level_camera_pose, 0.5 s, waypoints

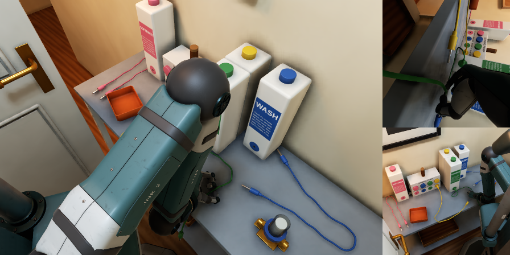R 74 747 322, 81 57 10, -13 0 99, 8, tips 17 27 107, 19 58 108, 7 43 74. Base. Camera 760, -1 80 60, 100 1 0
R519687330581557510487500599008t500500500i500500500m500500500 B500500500

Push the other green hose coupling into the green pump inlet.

R519687330581557510487500599002t500504500i500494499m500500499
